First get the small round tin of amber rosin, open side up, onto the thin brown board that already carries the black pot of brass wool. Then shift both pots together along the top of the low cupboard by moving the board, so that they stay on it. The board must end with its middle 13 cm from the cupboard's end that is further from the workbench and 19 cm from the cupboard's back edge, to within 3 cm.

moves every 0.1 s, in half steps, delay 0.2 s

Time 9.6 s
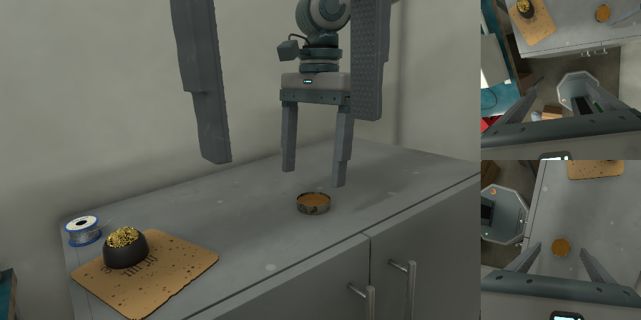C518 R526556387488599491439500579100e615465398 L509516310500600500586500551128e438458265

hold
hold
hold
R501514498
R501530498e490516501
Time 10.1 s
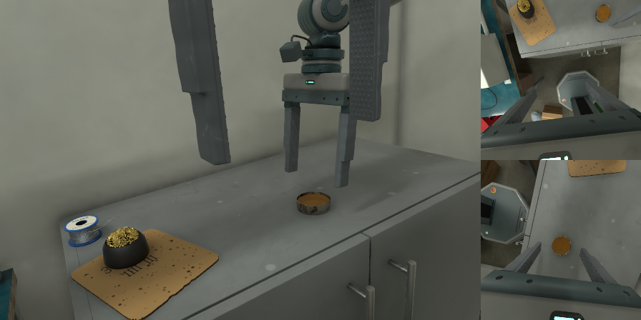C518 R526557387489599491439500579100e615465398 L509516310500600500586500551128e438458265

R501550498e485526503
R498556499
R498550499
R500538500500500500460
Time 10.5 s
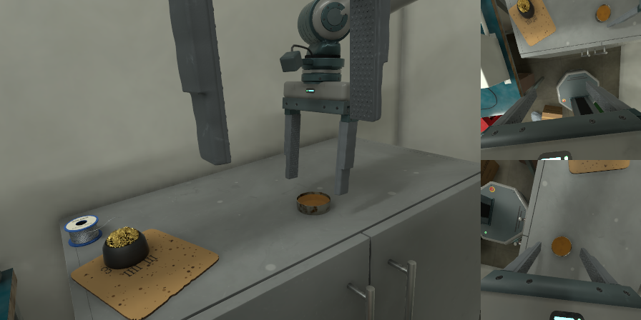C518 R526562387489599491439500579100e613468398 L509516310500600500586500551128e438458265

R501522498500500500460
R501510498500500500460
R501502498502500501460
R501502498502500501490
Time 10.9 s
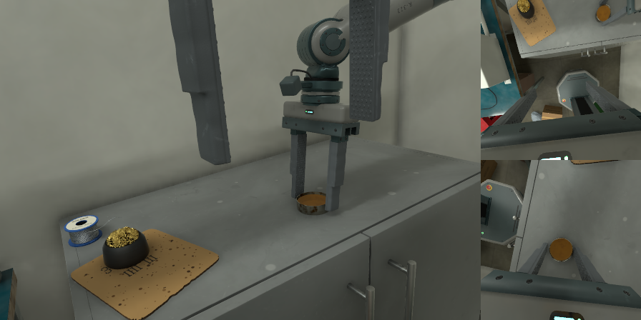C518 R525569387489599491439501579059e612471398 L509516310500600500586500551128e438458266

R501502498502500501490
R503502499500500500490
hold
hold
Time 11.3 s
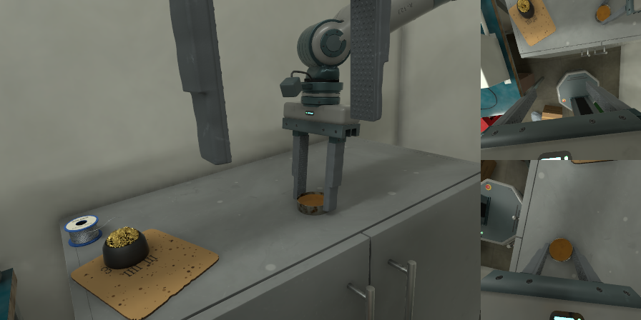C518 R525569387489599492439500579059e612471398 L509516310500600500586500551128e438458266

hold
R501482498
R499460497
R489424491501506503500
R474404481499512502500
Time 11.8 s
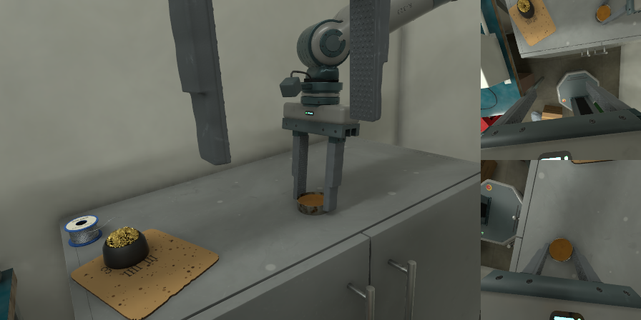C518 R525568387489599491439500579059e612470398 L509516310500600500586500551128e438458265

R445418463500520500500e451452473
R415446446500524500500e415466464
R394476435501528498500e390480455
R387490431500530500500e386492451
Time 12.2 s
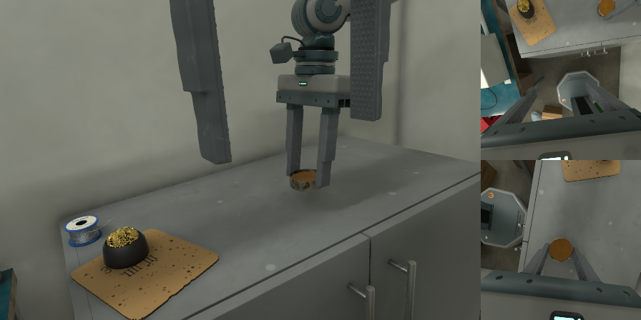C518 R519554383488599492446500584059e606462394 L509516310500600500586500551128e438458265

R387496431500530500500
R388498429501530503500
R388496429501530503500
R388498429501530503500
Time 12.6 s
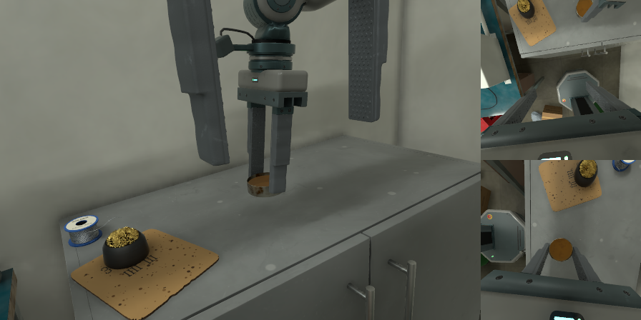C518 R499552371488599494462501592059e586460385 L508516310500600500586500551128e438458266

R389500432501530503500
R396506436501530503500
R419514448501526503500
R444520465502520501500
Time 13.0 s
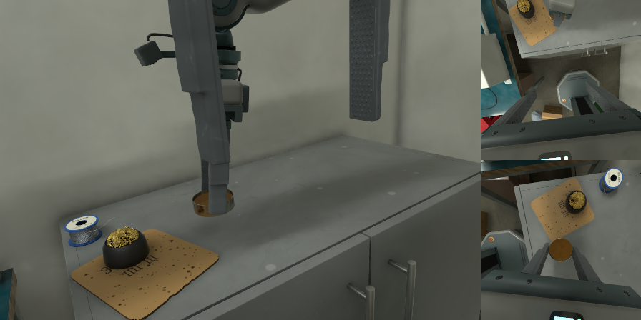C518 R479552359487599497480500598059e567463372 L508516310500600500586500551128e438458266

R473516483
R490506492
hold
R503498499499500502500
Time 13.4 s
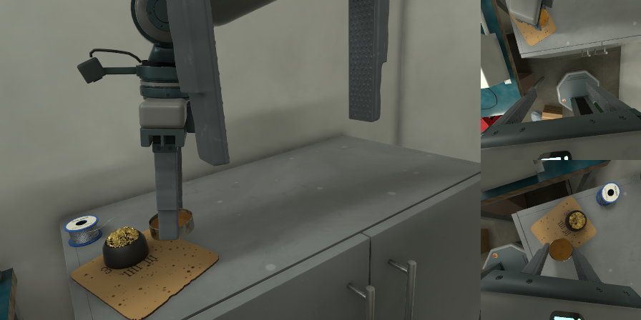C518 R469556353487599499491500600059e560466366 L508516310500600500586500551128e438458266

hold
hold
hold
hold
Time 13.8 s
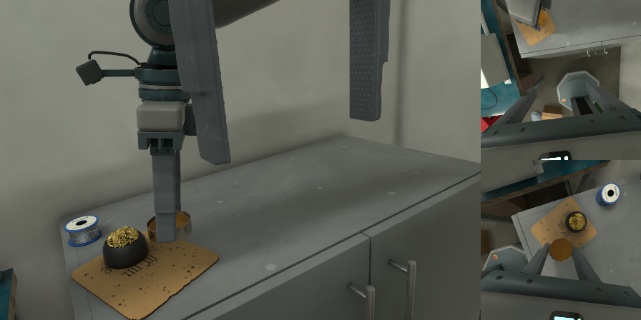C518 R469556353486599499491500600059e560466366 L508516310500600500586500551128e438458266

R504496500
hold
R504498500
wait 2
R505510498
R505522498
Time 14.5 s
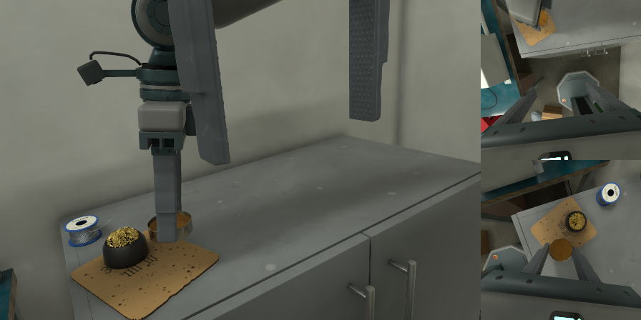C518 R469556353486599499491500600059e560466366 L508516310500600500586500551128e438458266

R505540498e490520497
R503550499e489526496
R504548497e488530498
R504540497
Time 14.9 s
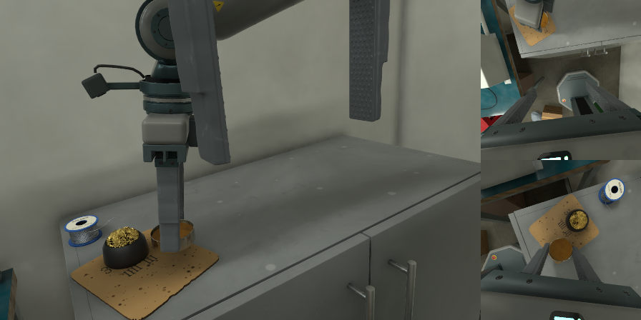C518 R470562353486599499491500600059e559469366 L509516310500600500586500551128e438458266

R504526497
R503516499500500500521
hold
hold
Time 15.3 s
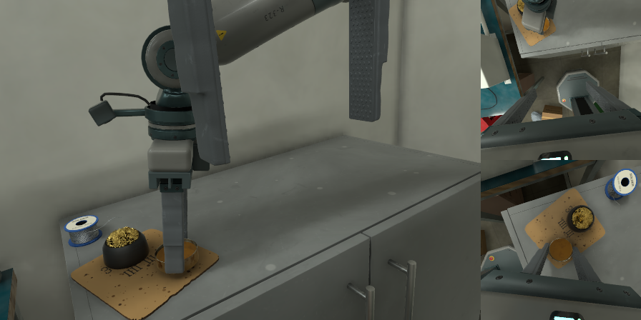C518 R470568353486599499491500600076e559472366 L509516310500600500586500551128e438458266

hold
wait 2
R503478499
R500458500501500503500
R487430499500500509500
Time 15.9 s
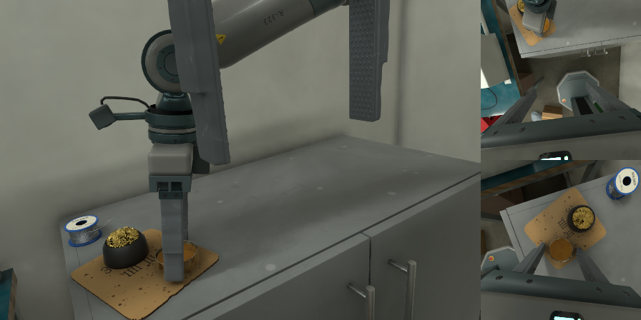C518 R470568353486599499491500600080e559472366 L508516310500600500586500551128e438458266

R468420500499500518500
R434438500498500529500
R404468500497500539500
R385492501495500545500
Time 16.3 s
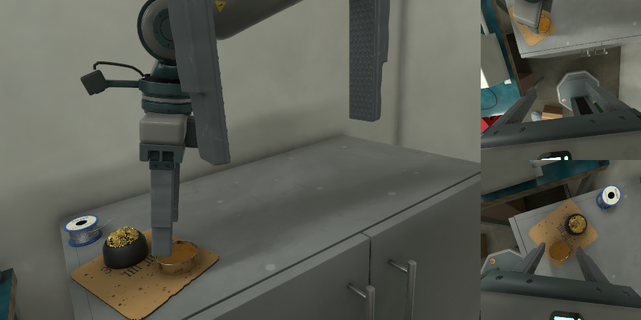C518 R464556353477597498491500600080e561467367 L509516310500600500586500551128e438458266

R384498500495500547540
R402498499496500541540
R428496499498500533524
R459496500
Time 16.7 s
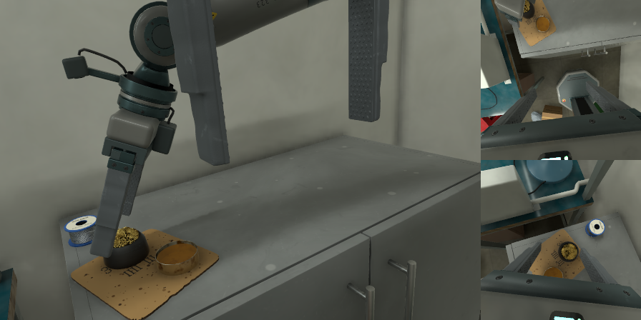C518 R444555353454588495491500600120e558474366 L508516310500600500586500551128e438458266

R482498499499500511500
R497498501500500504500
hold
hold
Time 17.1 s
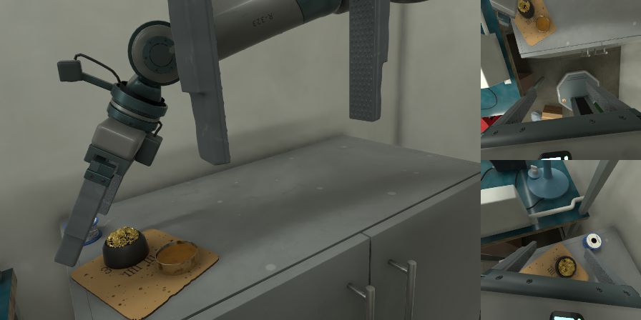C518 R439555353446584495491500600124e557477366 L508516310500600500586500551128e438458266

hold
hold
R503510499
R504526497
R504546497
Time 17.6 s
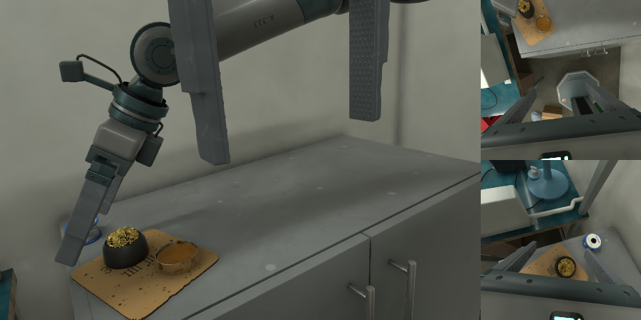C518 R439556353446584495491500600124e558477366 L508516310500600500586500551128e438458266

R504556497
R504554497
R504544497
R504530497
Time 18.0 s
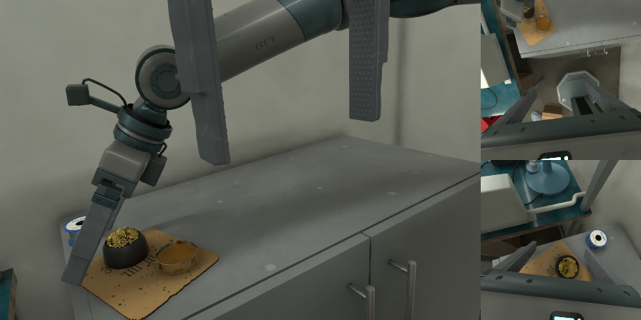C518 R439565353446584495491500600124e557482366 L508516310500600500586500551128e438458266

R503518499
R510508499
R518502501
R527498506e514484512
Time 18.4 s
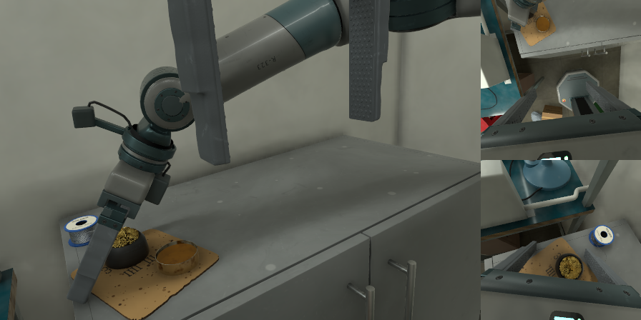C518 R439569353446584495491500600124e556485366 L508516310500600500586500551128e438458266

R534498512e515486518
R546500525
R555500537
R568500551
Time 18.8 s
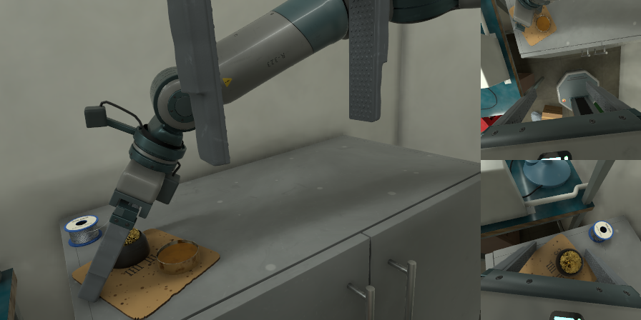C518 R444569355445584495491500600124e560482369 L508516310500600500586500551128e438458266

R576500558
R582500563
R584500562
R585500565
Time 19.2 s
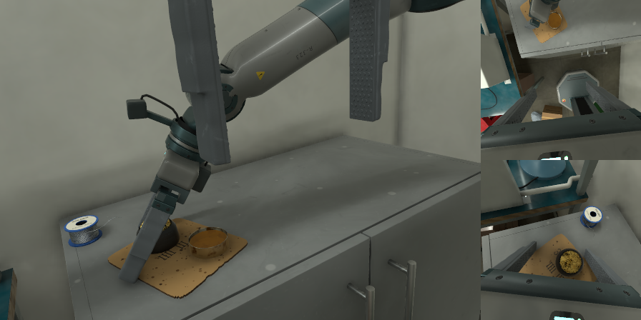C518 R456569364445583495491500600124e570478379 L509516310500600500586500551128e438458266

R583500564
R583500564e573496545
R583502564e574494541
R585502565e575498539
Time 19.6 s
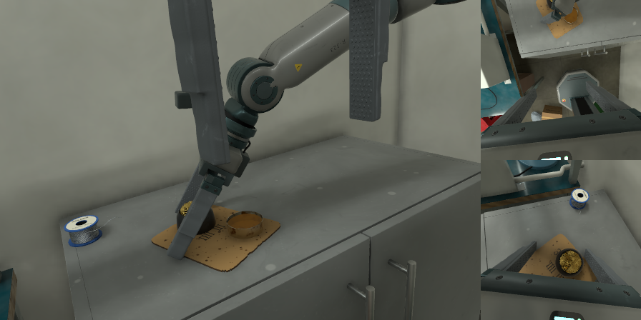C518 R470569375445583495491500600124e583476388 L509516310500600500586500551128e438458266

R584500562e577504538
R586500563
R585500565
R583500564
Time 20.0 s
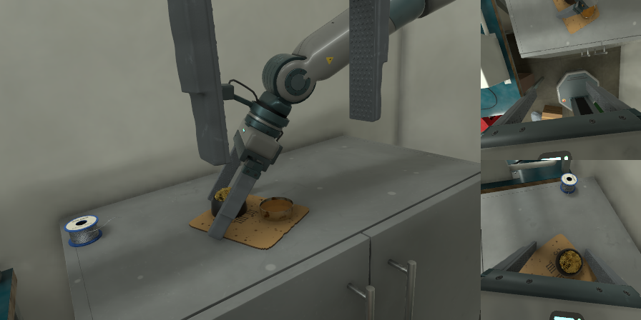C518 R484569386445584495491500600124e597475394 L508516310500600500586500551128e438458265

R582500563
R583500562
R583502564
R583502564
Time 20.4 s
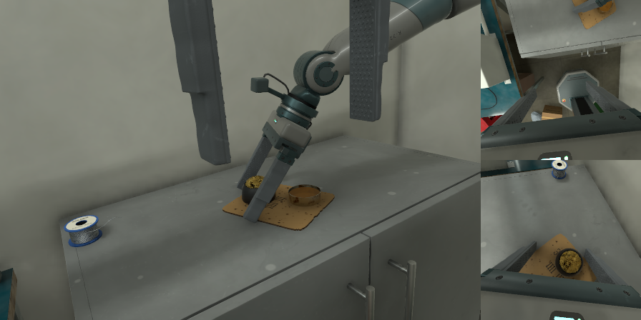C518 R498569398445584495491500600124e612477400 L509516310500600500586500551128e438458265

R583502564e575516514
R583502564
R583500564
R583500564
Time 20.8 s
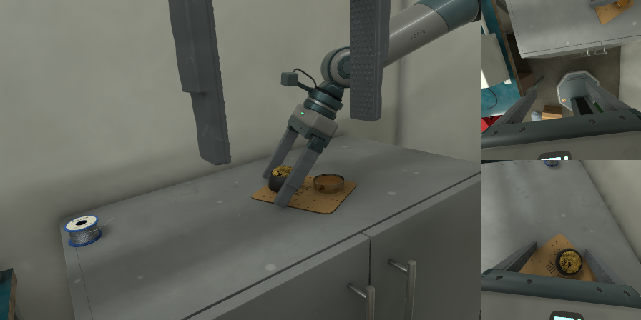C518 R512569409445584495490500600124e627480402 L509516310500600500586500551128e438458265

R583502564
R583502564
R583502564
R583502564
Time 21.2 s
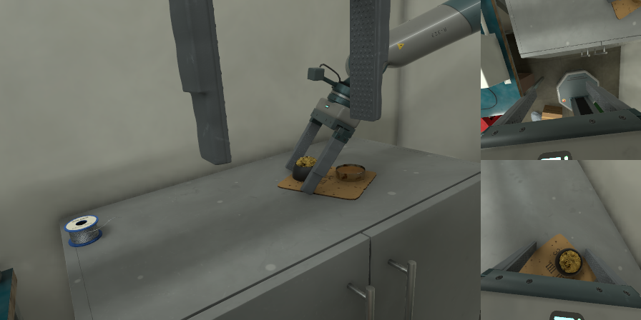C518 R526569420445584495490500600124e641483403 L509516310500600500586500551128e438458265

R582500566
R582502566e551514494
R581500565
R576500558
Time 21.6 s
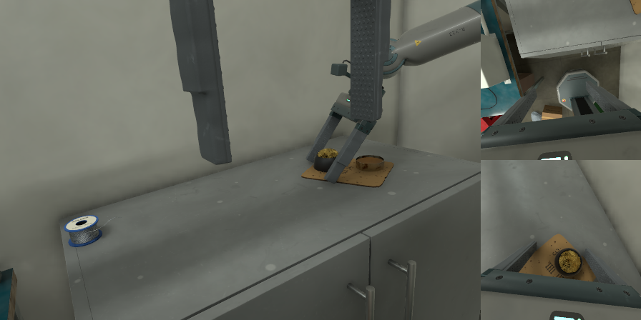C518 R540569431445584495490500600124e652487402 L509516310500600500586500551128e438458265

R570500552
R555502542
R538502530
R521502516501502498500
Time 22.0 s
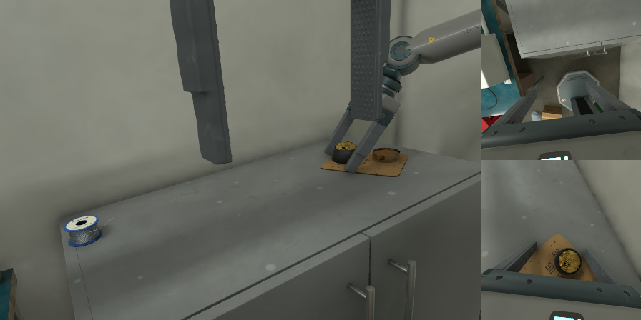C518 R551569439445583495490500600124e658489402 L509516310500600500586500551128e438458265

hold
hold
hold
R496486500
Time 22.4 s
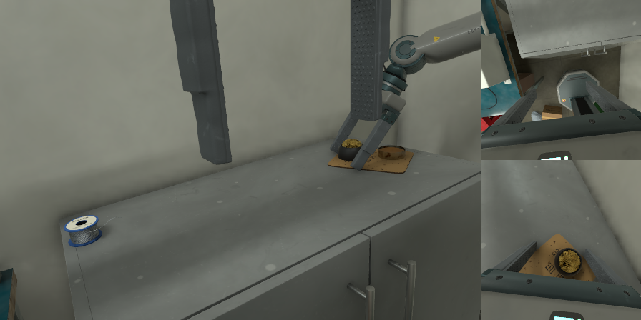C518 R555569442445584495491500600124e661490401 L509516310500600500586500551128e438458265

R488468500501500498504
R480434498
R477406496500500500500
R475388495
R478388495e483446498
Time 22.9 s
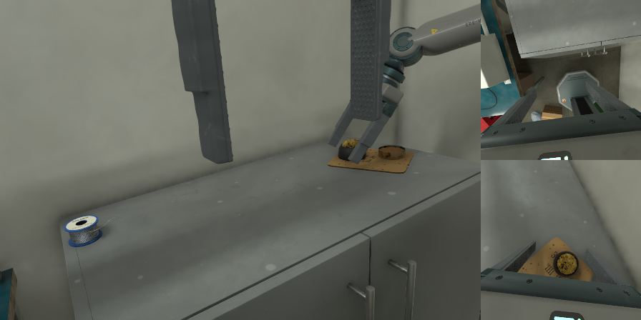C518 R552561443446584495491500600128e660485401 L509516310500600500586500551128e438458266

R482408495
R488434498
R495464497
R498482499
